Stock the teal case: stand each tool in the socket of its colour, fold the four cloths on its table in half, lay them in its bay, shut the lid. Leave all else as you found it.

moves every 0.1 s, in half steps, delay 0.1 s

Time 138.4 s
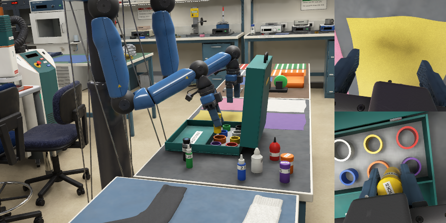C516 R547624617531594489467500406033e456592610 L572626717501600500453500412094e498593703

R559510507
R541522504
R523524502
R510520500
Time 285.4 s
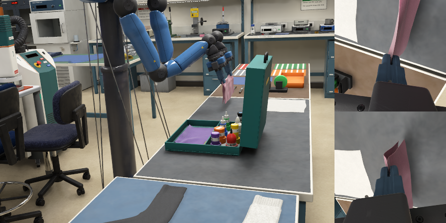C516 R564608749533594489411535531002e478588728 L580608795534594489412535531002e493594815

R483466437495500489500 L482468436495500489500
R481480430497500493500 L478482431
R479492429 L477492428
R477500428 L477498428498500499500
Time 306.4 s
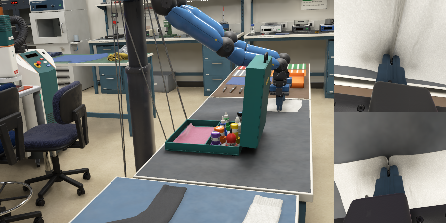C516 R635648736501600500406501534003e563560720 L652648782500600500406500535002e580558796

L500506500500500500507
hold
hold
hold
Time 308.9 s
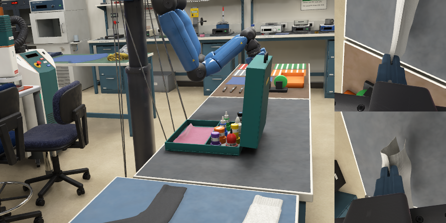C516 R610604730535593488409537521002e522589714 L622606778536593488410538521002e531591804

R435492481493494495500 L425500484496494495500
R441492483495494497500 L430498485496494495500
R447494485495496497500 L439498486495494497500
R453494487495496497500 L446500489497494498500
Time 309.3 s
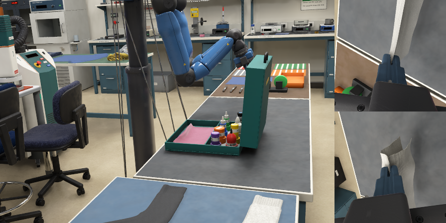C516 R596603727539591487410541515002e509593710 L605606775540590486411542515002e517594807

R462496488497496498500 L455502491497496498500
R468496490498498499500 L464502492
R476496493498498499500 L473502493500498497500
R483498496498498499500 L479502495
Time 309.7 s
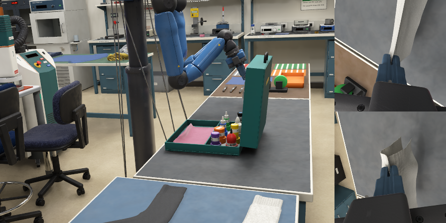C516 R588602725541590486411543512002e502594707 L596605773542589485411544512002e509594810

R492500497498500499500 L490500498500498500500
hold
hold
hold
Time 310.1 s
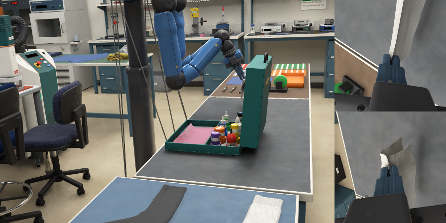C516 R586601724542590486411544512002e501594707 L594605772543589486411545511002e508594811

hold
hold
hold
hold
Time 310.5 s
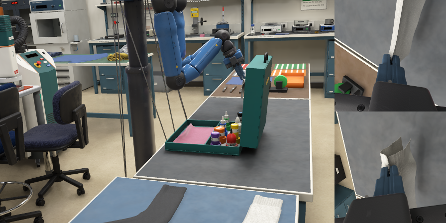C516 R586601724542590485411544512002e501594707 L594605772543589486411544511002e508594811

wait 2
B499499500
B497496498
R498498499 B494490496
B490484494
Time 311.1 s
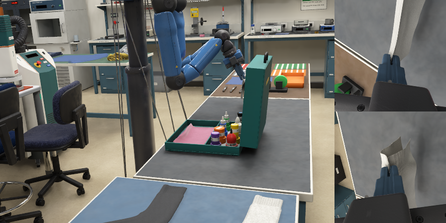C516 R586602723542590485411544512002e499594705 L594606771543589485411544512002e507594809

B486478493
B482474491
B479469489
B477466487
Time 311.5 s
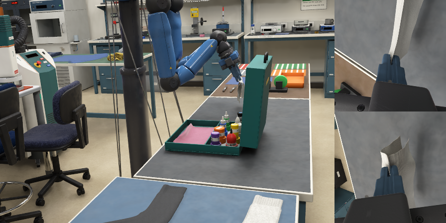C516 R576601711542590484411544514002e489594695 L586606759542589484411544514002e499594798

B475463486
B474461486
B473458485
B472458485
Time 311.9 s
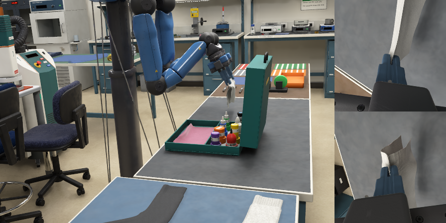C516 R560601693541590482412544518002e472594679 L572606740542589483412544518002e487594782

B471458484
B472458485
B473460485
B475462486
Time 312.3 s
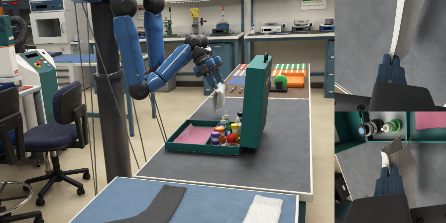C516 R541601672540590481413544522002e453594663 L555605719541589481413544522002e472594765

B477465487
B480469489
B482474490
B485478492
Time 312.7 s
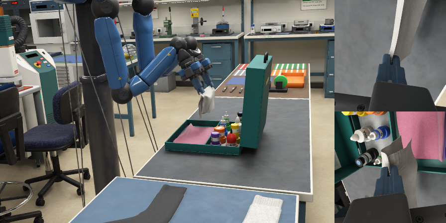C516 R526601656539590479414544526002e438594652 L541605702540589479414544525002e461594753

B489483494
B493488496
B496494498
hold
